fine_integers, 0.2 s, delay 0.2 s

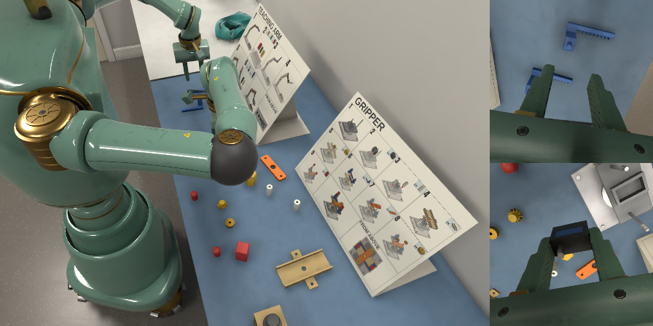R 409 -112 154, -2 -1 -100, 29 96 -2, 39. L 407 236 124, 0 2 -100, -100 9 0, 38. Base. Camera 260 -754 847, 20 61 -77, 95 -31 0
40922,-11231,15433,-4664,-30933,215,3896,40705,23590,12407,-21112,23128,204,3778,0,0,0

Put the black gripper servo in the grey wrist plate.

42059,-3521,15441,-407,-31312,16,2921,40690,23583,12411,-21118,23132,190,3778,8,20,1
